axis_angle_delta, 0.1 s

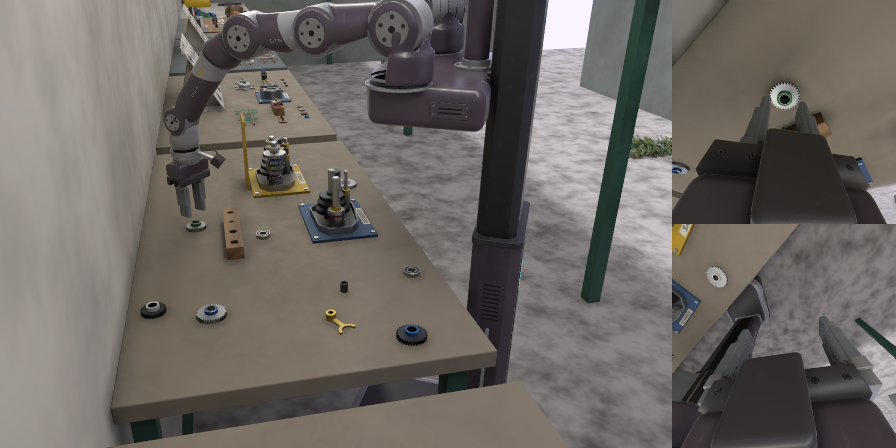R 239 -434 311, 0 0 -100, 0 -100 0, 94. L 573 166 54, -1 1 -100, -23 -97 0, 38. Base. Camera -217 1331 648, 31 -85 -43, -94 -33 -1

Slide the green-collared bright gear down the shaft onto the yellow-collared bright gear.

right position: 0.0 0.0 0.0; rotation: -0.11 0.98 0.18 0.1
left position: 0.0 -0.1 -0.3; rotation: -0.06 -0.96 -0.27 0.2
base: 0.0 0.0 0.0
